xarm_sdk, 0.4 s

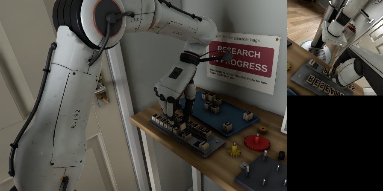R 497 -138 71, 0 0 -100, -84 53 0, 8, tips 22 46 176, 22 86 178, 10 64 89, -15 61 80, -31 60 72. Camera -93 -308 494, 80 39 -45, 36 -92 -15
arm.set_servo_cartesian([497.3, -138.0, 71.2, -179.8, 0.1, -122.3])
arm.set_gripper_position(49)
arm.move_thumb(21.8, 46.1, 175.9)
arm.move_index(22.0, 86.3, 177.6)
arm.move_middle(9.7, 64.1, 89.1)
arm.move_ring(-14.6, 60.9, 79.6)
arm.move_little(-31.2, 59.7, 72.3)

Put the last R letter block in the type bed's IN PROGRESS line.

arm.set_servo_cartesian([499.7, -136.8, 46.5, -179.9, 0.1, -122.8])
arm.set_gripper_position(0)
arm.move_thumb(22.7, 56.9, 173.1)
arm.move_index(23.4, 75.8, 174.6)
arm.move_middle(9.6, 63.3, 89.6)
arm.move_ring(-15.0, 61.4, 79.2)
arm.move_little(-30.2, 59.0, 73.0)
